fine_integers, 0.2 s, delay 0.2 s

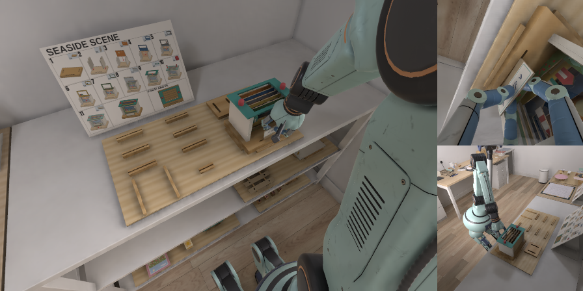R 357 -222 76, 32 -13 -94, 95 4 31, 15, tips 0 -1 143, 19 12 148, -19 13 148. Base. Head -30 52. Camera 49 173 584, 53 -30 -79, -50 -87 0
35731,-22171,7551,19741,20022,1837,1511,0,-114,14317,1883,1238,14778,-1919,1268,14759,0,0,0,-5190,9141

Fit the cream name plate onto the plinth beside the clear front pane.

35937,-21231,7199,19759,20027,1930,1540,0,530,13920,1953,667,14664,-2051,708,14669,-1,-12,0,-5179,9143
